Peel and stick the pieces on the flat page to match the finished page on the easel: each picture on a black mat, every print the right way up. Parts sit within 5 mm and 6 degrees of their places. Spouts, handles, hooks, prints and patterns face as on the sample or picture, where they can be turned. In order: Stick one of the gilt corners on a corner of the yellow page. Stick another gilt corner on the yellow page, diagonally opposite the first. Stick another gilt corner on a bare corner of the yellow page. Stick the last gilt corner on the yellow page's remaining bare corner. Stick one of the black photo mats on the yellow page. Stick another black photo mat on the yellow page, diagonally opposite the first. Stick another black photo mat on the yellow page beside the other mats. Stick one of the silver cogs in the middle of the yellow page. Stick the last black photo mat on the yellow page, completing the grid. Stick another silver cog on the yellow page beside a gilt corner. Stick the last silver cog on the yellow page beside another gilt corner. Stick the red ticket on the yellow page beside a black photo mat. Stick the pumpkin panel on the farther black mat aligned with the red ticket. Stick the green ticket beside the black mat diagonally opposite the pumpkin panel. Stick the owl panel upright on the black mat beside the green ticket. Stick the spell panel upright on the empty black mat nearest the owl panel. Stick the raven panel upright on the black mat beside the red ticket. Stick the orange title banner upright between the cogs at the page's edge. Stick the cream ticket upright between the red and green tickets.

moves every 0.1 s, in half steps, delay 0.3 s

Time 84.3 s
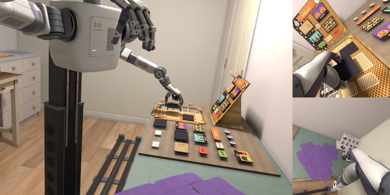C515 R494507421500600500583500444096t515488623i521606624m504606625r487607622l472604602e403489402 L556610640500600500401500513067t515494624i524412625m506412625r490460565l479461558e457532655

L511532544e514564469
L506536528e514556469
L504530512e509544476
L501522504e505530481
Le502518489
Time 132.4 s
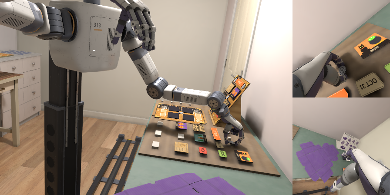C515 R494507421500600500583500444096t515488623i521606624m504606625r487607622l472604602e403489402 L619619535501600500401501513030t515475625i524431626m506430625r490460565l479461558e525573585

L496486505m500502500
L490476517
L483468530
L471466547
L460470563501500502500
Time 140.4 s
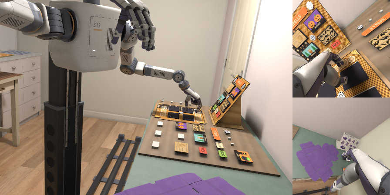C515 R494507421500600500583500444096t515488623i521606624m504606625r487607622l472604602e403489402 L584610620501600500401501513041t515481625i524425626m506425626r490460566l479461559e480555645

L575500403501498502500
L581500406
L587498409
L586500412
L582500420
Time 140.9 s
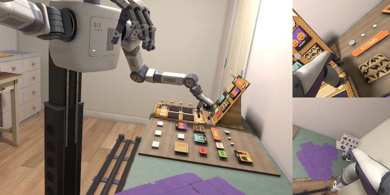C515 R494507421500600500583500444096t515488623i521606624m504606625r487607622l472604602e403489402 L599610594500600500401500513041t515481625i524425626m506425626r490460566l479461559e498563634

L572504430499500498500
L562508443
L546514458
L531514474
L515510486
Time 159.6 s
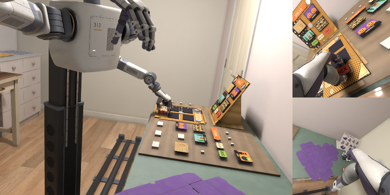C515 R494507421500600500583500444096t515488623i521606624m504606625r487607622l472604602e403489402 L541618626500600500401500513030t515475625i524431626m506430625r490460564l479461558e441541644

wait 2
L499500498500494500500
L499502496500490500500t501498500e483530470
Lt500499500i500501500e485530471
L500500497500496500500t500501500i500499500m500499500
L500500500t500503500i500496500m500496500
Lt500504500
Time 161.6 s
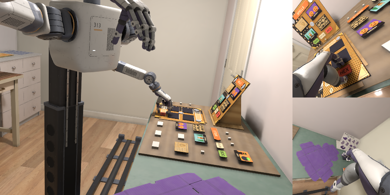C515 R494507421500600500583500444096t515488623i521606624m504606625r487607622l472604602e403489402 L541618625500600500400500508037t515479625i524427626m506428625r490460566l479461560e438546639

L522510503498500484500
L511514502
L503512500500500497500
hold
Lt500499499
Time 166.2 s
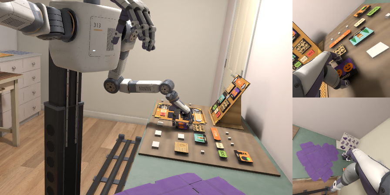C515 R494507421500600500583500444096t515488623i521606624m504606625r487607622l472604602e403489402 L563618577500600500401500512062t515492625i524416625m506415626r490460565l479461559e463578613

Lt500499500i500501500m500501500
Li500499500r500500501l500500501
L500500500t500496500i500503500m500504500
Lt500496500
Lt500499500i500501500m500501500
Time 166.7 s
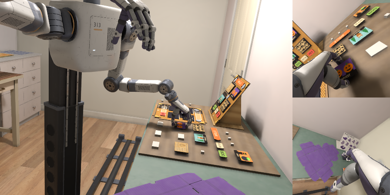C515 R494507421500600500583500444096t515488623i521606624m504606625r487607622l472604602e403489402 L561618577500600500401500512060t515491625i524417625m506416626r490460565l479461558e462577615

Lr500500499l500500499
L500502500t500498500i500501500m500501500
L500504500r500500498l500499498
L500506500
hold
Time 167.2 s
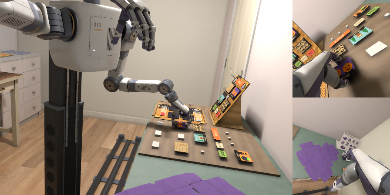C515 R494507421500600500583500444096t515488623i521606624m504606625r487607622l472604602e403489402 L561618577500600500401500512058t515490625i524418625m506418626r490460566l479461559e462577615

hold
hold
L500492500
L502484503
L506474515
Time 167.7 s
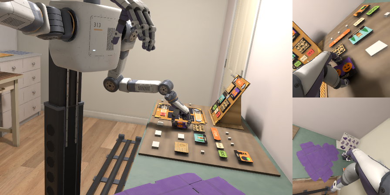C515 R494507421500600500583500444096t515488623i521606624m504606625r487607622l472604602e403489402 L561619577500600500401500512056t515489625i524419625m506419626r490460564l479460558e462577615

L512468529
L519466545
L526468561
L535480579
L539490591
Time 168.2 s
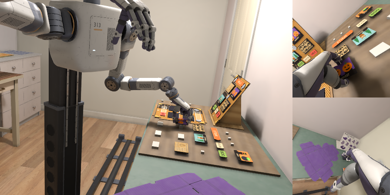C515 R494507421500600500583500444096t515488623i521606624m504606625r487607622l472604602e403489402 L563614581500600500401500512055t515489625i524419625m506419626r490460564l479460558e463576617

L544496605
L544498607
L542500601
L536502588
L529510571
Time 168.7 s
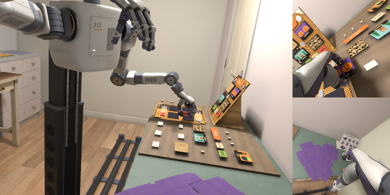C515 R494507421500600500583500444096t515488623i521606624m504606625r487607622l472604602e403489402 L572610601500600500401500512055t515489625i524419625m506419626r490460564l479460558e469570628

L524518555i500501500
L516526538
L511530524
L503530510
L501524502
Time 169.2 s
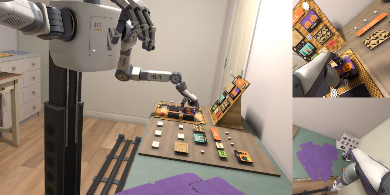C515 R494507421500600500583500444096t515488623i521606624m504606625r487607622l472604602e403489402 L579613620500600500401500512055t515489625i524419625m506419626r490460564l479460558e474564636

hold
L500504500
hold
hold
hold
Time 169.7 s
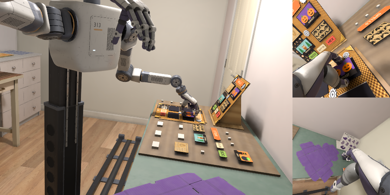C515 R494507421500600500583500444096t515488623i521606624m504606625r487607622l472604602e403489402 L580618622500600500401500512055t515489625i524419625m506419626r490460564l479460558e475564636

L500502500
L502504499t500499500
Lt500501500i500499500m500499500
L500502500t500504500i500496500m500496500
Lt500504500
Li500497500m500497500
Li500497500m500498500r500500501
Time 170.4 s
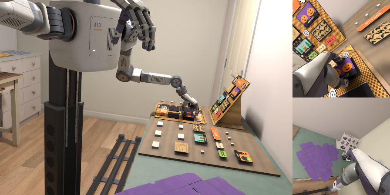C515 R494507421500600500583500444096t515488623i521606624m504606625r487607622l472604602e403489402 L580618622500600500401500512056t515490625i524419625m506418626r490460564l479460558e475565636

Li500498500l500500501
L500494500r500500502
L503488500
L513486500l500500501
L524490499500500497500
L538494497
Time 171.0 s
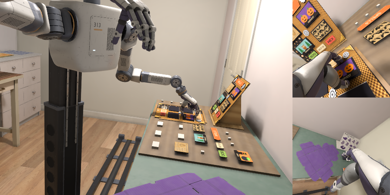C515 R494507421500600500583500444096t515488623i521606624m504606625r487607622l472604602e403489402 L580618622500600500401500512064t515493625i524414625m506414626r490460565l478460558e475564636

L545498496499500496500l501501500
L542504499
L532510499500500497500
L517512500
L507514500
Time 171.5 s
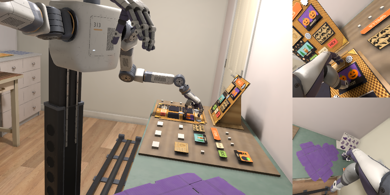C515 R494507421500600500583500444096t515488623i521606624m504606625r487607622l472604602e403489402 L587616621502600500401502512065t515493625i524414625m506414626r490460566l478461559e481565636

Lt500499500
L498512501t500498500
L498512501499500498500
Lt500497500
hold
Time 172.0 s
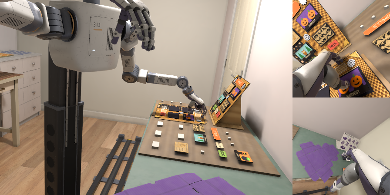C515 R494507420500600500583500444096t515488623i521606624m504606625r487607622l472604602e403489402 L591617621503600500401503512066t515494624i524414625m506414626r490460566l479461559e485565635

Lt500496500
L498508501t500496500
L499500498500500500500t500496500
L500490487t500487500i500512500m500511500
L503476470500500500500t500494500i499503500m500503499
L503466448t501482498i499510499m500509498r500500498l500499498
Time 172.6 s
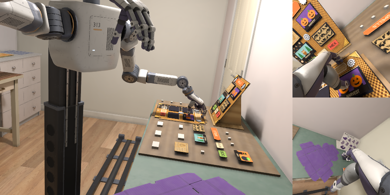C515 R494507420500600500583500444096t515488623i521606624m504606625r487607622l472604602e403489402 L591617621503600500401503513065t515494624i524414625m506414626r490460566l479461559e485565635

L505466424500500503500t500497500i500505500m500505500r499500500l500500501
L506474405t500498500i500505500m500504500l500500501
L509486390501500504500t500497500i500503500m500502500r500500501l500500501
L509496380t501481496i499509499m500508498r500499498l500499498
L507498374t500496500i500503500m500503500r501500500l500500499
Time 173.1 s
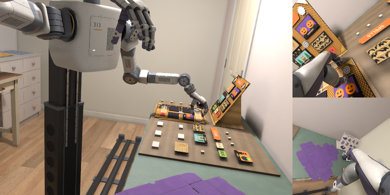C515 R494507421500600500583500444096t515488623i521606624m504606625r487607622l472604602e403489402 L592612610501600500401501513040t515479624i524425625m506424625r490460565l479461559e486567633

L507500374t500506501i500498500m500499501r500500501l500500501
L507500374r500500501l500500501
L507500374l500500501
L507500374
L507500377
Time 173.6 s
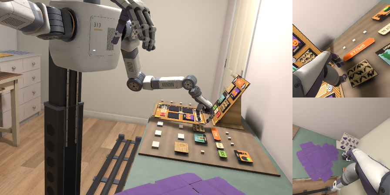C515 R494507421500600500583500444096t515488623i521606624m504606625r487607622l472604602e403489402 L594610581500600500401500512034t515476624i523428625m506427625r490460566l478461559e495574621

L507502374t500501500
L509500376
L509500376
L509500376
L507502374
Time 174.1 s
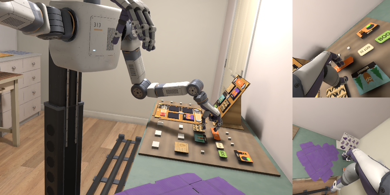C515 R494507421500600500583500444096t515488623i521606624m504606625r487607622l472604602e403489402 L595610550500600500401500513040t515481624i523426625m506426625r490460566l478461560e503580601

L507500377
L506500382e541484431
L507504397e548478454
L507510417e547476469
L504514439e532480473
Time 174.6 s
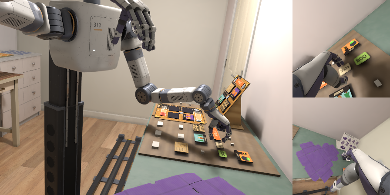C515 R494507421500600500583500444096t515488623i521606624m504606625r487607622l472604602e403489402 L597610520500600500401500513041t515481624i523426625m506425625r490460566l478461560e511580579

L501514459e520486483
L499512478e511492492
hold
L500502500
hold
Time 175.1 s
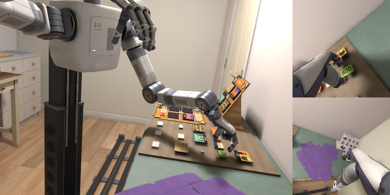C515 R494507421500600500583500444096t515488623i521606624m504606625r487607622l472604602e403489402 L598613503500600500401500513041t515481624i523426625m506425625r490460566l478461560e520575570

hold
L500500500
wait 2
L500508500
L500518500i500499500
L500524500t500498500i500500501m500501500r500500499l501500499
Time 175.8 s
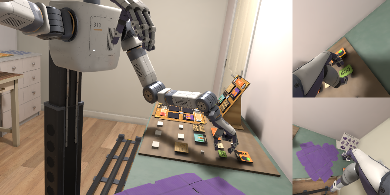C515 R494507421500600500583500444096t515488623i521606624m504606625r487607622l472604602e403489402 L598613503500600500401500513041t515481624i523426625m506425625r490460566l478461560e521575570

L500524500500500497500i500502500m500502500r500501500l501500500
L500518500i500501500m500501500r500500499
L500512500t499500500r500500501
Li500501500
Li500501500
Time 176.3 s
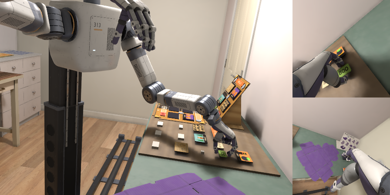C515 R494507421500600500583500444096t515488623i521606624m504606625r487607622l472604602e403489402 L598618503501600500401501513038t515480624i523426625m506427625r490460566l479461559e520575570

hold
Lt501498500m500501500
Lr500500499l500500499
Ll500501500
Lt500499500i500501500m500501500l500500499
Lt500499500l500500501
Ll500500499
Lt500499500i500502500m500502500r500500501l500500501
Lt500499500i500501500m500501500r500499500l500500499
L498500501r500500499
L493500500t500499500m500501500r499500500l501500500
Lt500499500r500500499l501500500
Lr500500501l500500501
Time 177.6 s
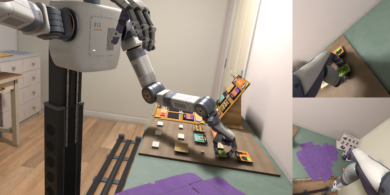C515 R494507421500600500583500444096t515488623i521606624m504606625r487607622l472604602e403489402 L598619503501600500401501513033t515477624i523429625m506429625r490460566l479461559e519576570

L498500501i500501500
Lt500499500m500501500
Lr500500499l500500499
L500500500t500498500
Lr500500498
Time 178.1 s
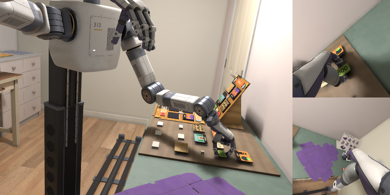C515 R494507421500600500583500444096t515488623i521606624m504606625r487607622l472604602e403489402 L598619503501600500401501513032t516476624i523429625m506430625r490460566l479461559e519576570

Lm500501500l501500499
hold
Li500501500
hold
L498494501
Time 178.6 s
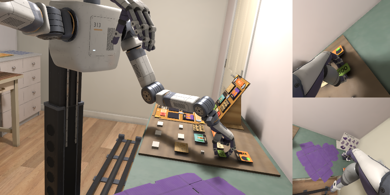C515 R494507421500600500583500444096t515488623i521606624m504606625r487607622l472604602e403489402 L597619503501600500401501513031t516475624i523430625m506430625r490460564l478461558e519576570

L498486504t500498500m500502500
L495474516
L492468529
L485466546500500503500m500501499
L480470560
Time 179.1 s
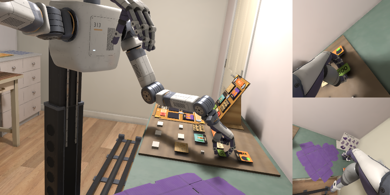C515 R494507421500600500583500444096t515488623i521606624m504606625r487607622l472604602e403489402 L597618503501600500401501513030t516475625i523430625m506431626r490460564l479461558e519576570

L475482579
L470492593
L465498607
L461498615
L461500617e456492611
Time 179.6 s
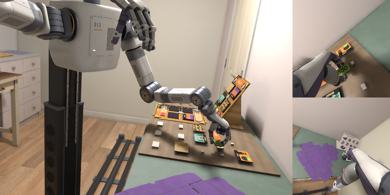C515 R494507421500600500583500444096t515488623i521606624m504606625r487607622l472604602e403489402 L593611515500600500401500513030t516475625i523430625m506431625r490460564l479461558e516578581

L462500619
L462500619
L461500620
L461500617
L461500617
